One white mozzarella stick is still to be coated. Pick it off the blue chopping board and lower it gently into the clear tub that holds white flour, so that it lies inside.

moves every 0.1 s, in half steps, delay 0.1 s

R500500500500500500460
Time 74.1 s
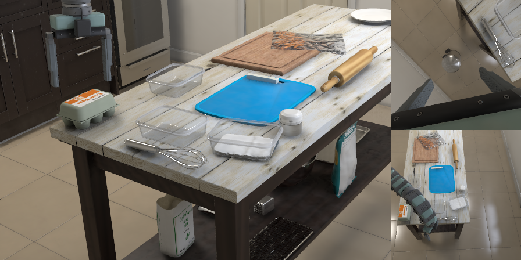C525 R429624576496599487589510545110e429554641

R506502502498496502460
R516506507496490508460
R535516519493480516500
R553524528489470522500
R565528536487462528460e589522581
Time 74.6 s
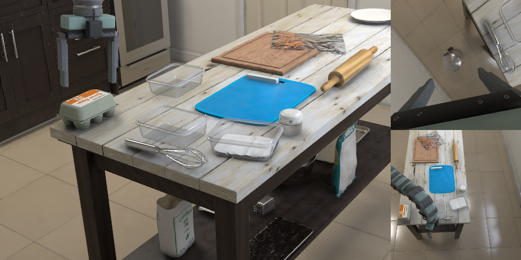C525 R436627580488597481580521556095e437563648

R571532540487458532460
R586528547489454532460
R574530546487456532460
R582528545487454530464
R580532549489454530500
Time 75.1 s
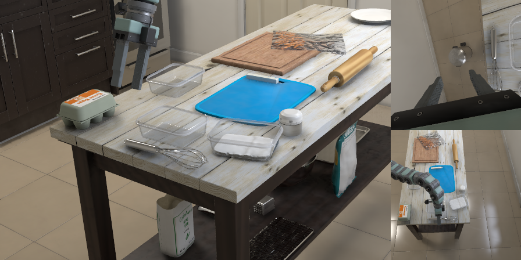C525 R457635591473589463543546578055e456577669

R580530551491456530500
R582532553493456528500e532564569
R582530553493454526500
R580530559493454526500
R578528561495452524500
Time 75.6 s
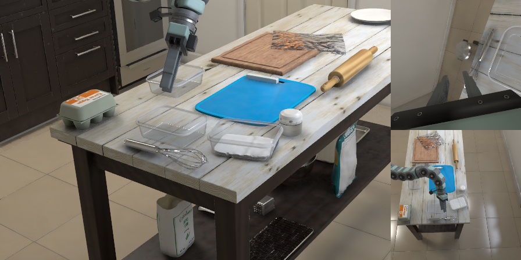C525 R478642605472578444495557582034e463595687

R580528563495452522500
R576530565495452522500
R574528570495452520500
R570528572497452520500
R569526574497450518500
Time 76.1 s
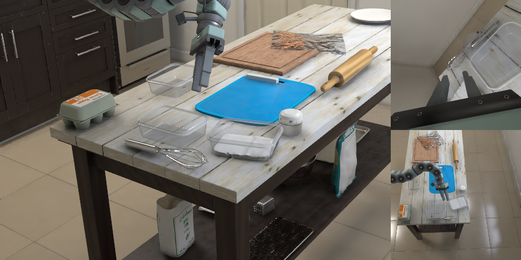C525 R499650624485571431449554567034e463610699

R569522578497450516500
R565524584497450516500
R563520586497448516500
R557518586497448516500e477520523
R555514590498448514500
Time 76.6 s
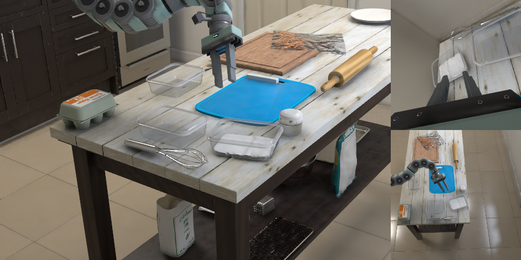C525 R516655646509567427417545532034e457619708

R549512596498450514500
R545508601499450516500
R542510603497450516500
R540508603496450514500
R536508605496452514500
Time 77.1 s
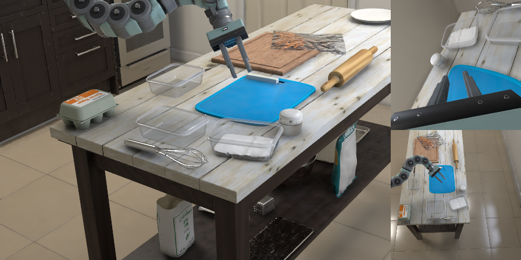C525 R527658673532568434406532488034e453623714

R532508609494452514500
R528510611492452514500e493504526
R526514611490454514500e491502526
R526512611490454512500e497504530
R522516613490454512500e499506532
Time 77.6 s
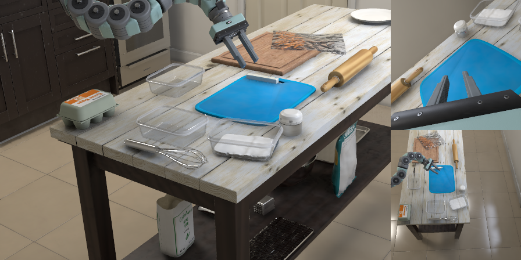C525 R535661703549569446417517447034e451625722

R518518613488454512500e497506532
R516518608486458510500e497506534
R513518598486462510500
R509514574490470508500
R506510548494480506500
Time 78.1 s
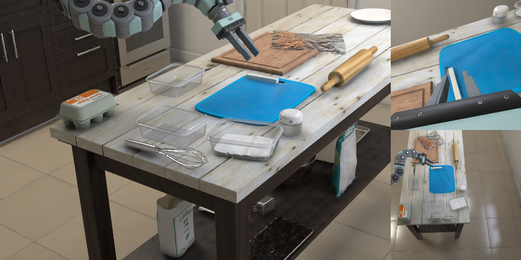C525 R539665730559569458441502420034e451626731

R503506524496488504500
R500502510
hold
hold
R502502500
R506506496
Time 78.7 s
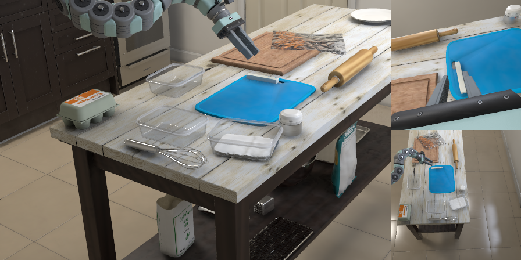C525 R539666733560569460445500417034e451626732

R512514490
R517530481
R521542475500498498497
R519546475
R519546479
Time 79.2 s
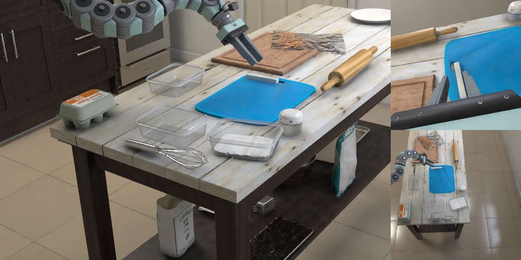C525 R544673728560569460445500416034e451630732

R516540489502498498497
R512532494
R506524496500500500497
R504514502
R502506500500500500497
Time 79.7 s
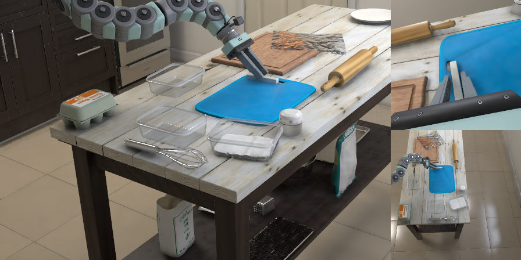C525 R547682726560569461445500416025e452634733

hold
R500500500500500500497
R500502500
R500500500500500500497
hold
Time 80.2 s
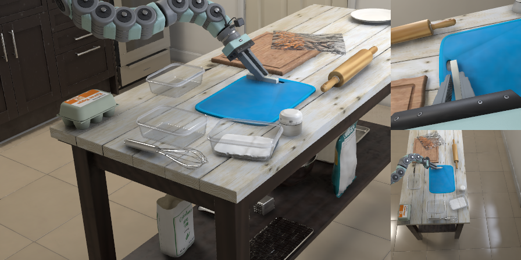C525 R547683726560569460445500416017e452634733

R500500500500500500497
hold
hold
R500488496
R498474490
R493454474500498498500e495472460
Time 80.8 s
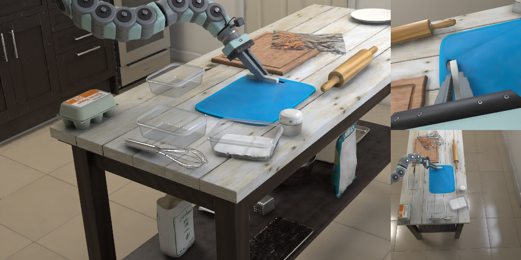C525 R547680725560569460445500416016e452633732

R489442458500496498500
R482440433500496500500
R479446421500494500500e473482427
R477454409500494500500e465488425
R475462405500494500500e459484421
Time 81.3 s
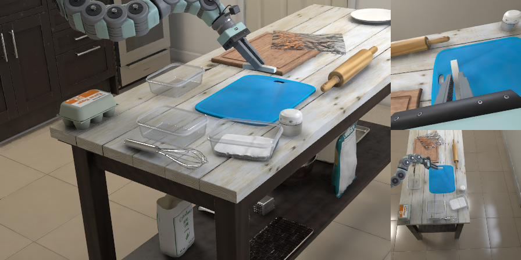C525 R542667710563569463449500414016e445626714

R475472399500494500500e455490423
R473476401500492498500e454500432
R473480401500494498500e452494434
R471488399500494498500
R473492399500494498500
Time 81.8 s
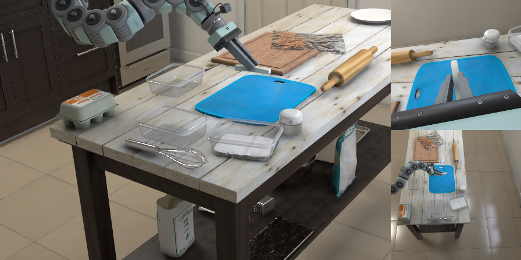C525 R535660684565568466454501411015e433623695

R470492397498494498500e456502447
R471494399498494498500e460506453
R471498401500494498500
R471500401500494500500
R471500401500494500500
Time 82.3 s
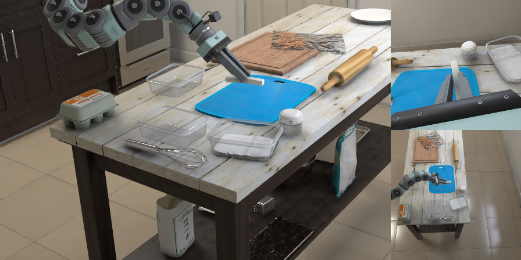C525 R527659657567568470459501409015e423623681

R471502399498496498500
R471504401498496498500
R469508401500496498500
R473506403498496498500
R473510413498496500500
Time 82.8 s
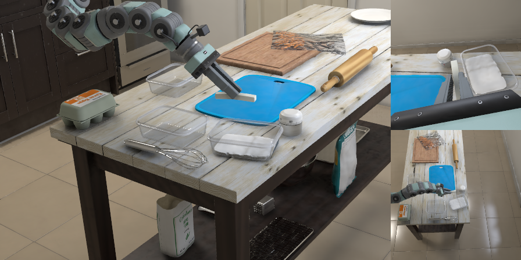C525 R519660630569567474463501407015e418623671

R479508427
R484510449
R491506470500500500500
R496502486
hold
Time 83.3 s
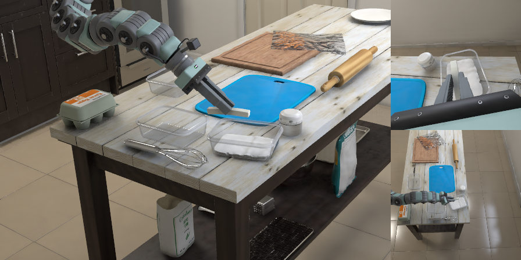C525 R514662615570567475465501406015e419623667

R502500502498500500500
hold
R502500498
R512502494
R524506487
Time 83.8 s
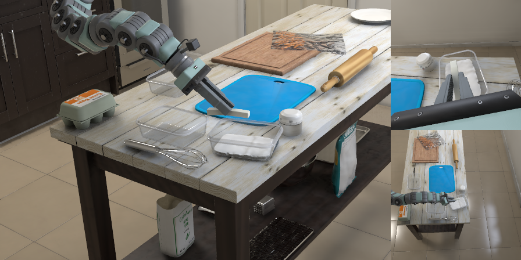C525 R515663614570566474466500406015e420623667

R537516477500502500500
R545534472
R543546479
R526558485498502502500
R510558494
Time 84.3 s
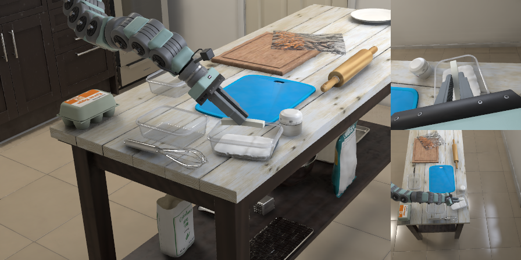C525 R525671609570566475465501406015e435623667

R504554500
R498546500
R498534500
R498524500
R498516500
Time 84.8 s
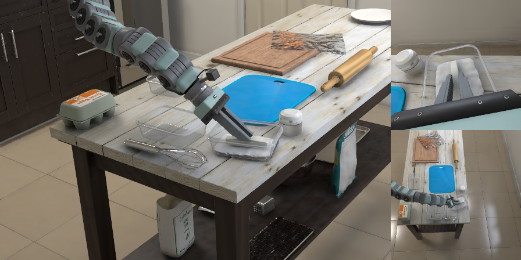C525 R525682608570566474465500406015e437628669

R500508500
hold
hold
hold
hold
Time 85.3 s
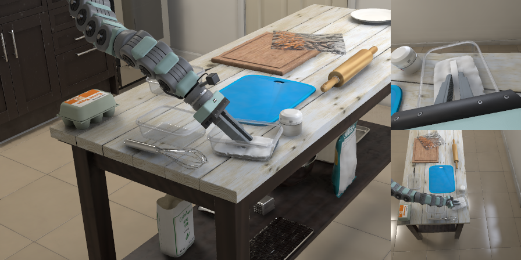C525 R525683608570567473465500406015e437628669

hold
R500500500500500500513
hold
hold
hold
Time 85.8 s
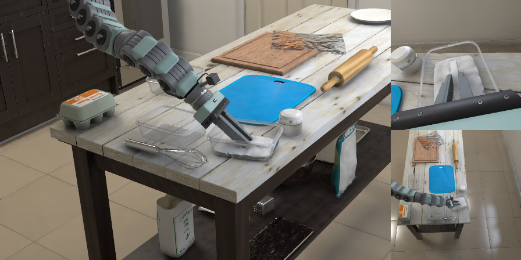C525 R525683608570567473465500406017e437628669

hold
hold
R498496502
R496482502
R488460504
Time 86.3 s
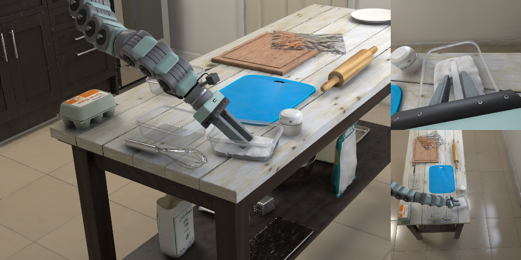C525 R525683609570567473465500406028e436628669

R474432507
R460416513
R449410516
R447422520502498498540
R457442517502498498540
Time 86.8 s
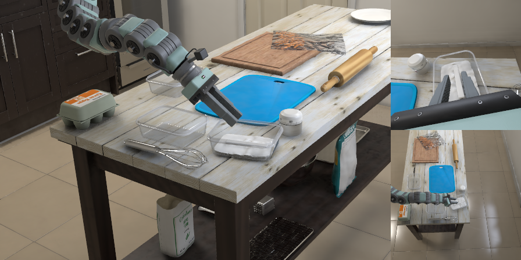C525 R515663612569567472464499407028e420623667

R470468513502498500540e462478489
R486486504502498500540
R498492500500498498540
R502496498500498498540
R500498500500498500532
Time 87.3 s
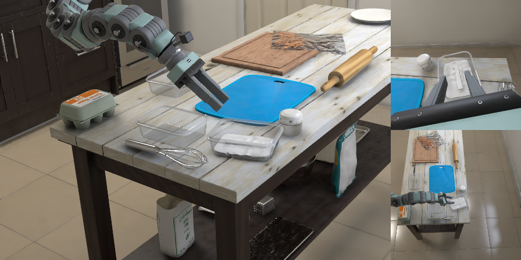C525 R510658614570566473465499406052e415620666

R502498500500500500500
hold
hold
hold
hold
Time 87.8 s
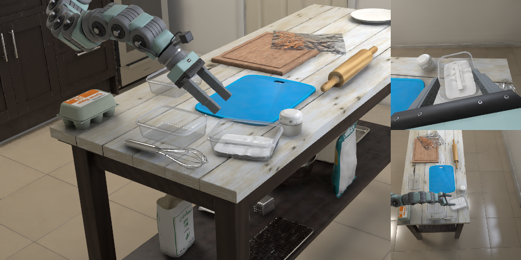C525 R510657614570566473465499406080e415620666

hold
hold
hold
hold
hold
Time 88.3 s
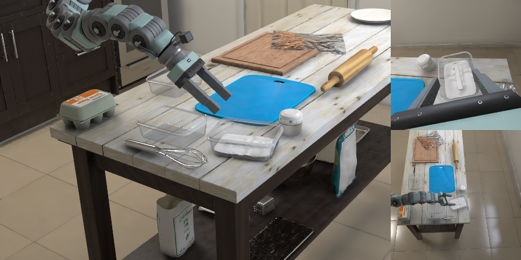C525 R510657614570566473465499406080e415620666

hold
hold
hold
hold
hold
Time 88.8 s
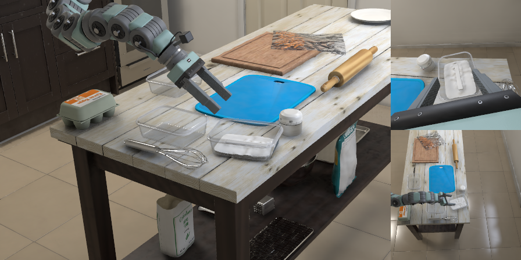C525 R510657614570566473465499406080e415620666

hold
hold
hold
hold
hold
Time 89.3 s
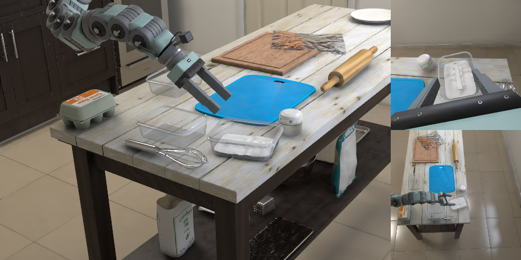C525 R510657614570566473465499406080e415620666

hold
hold
hold
hold
hold
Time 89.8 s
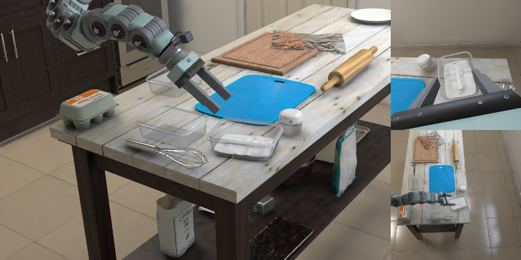C525 R510657614570566473465499406080e415620666

hold
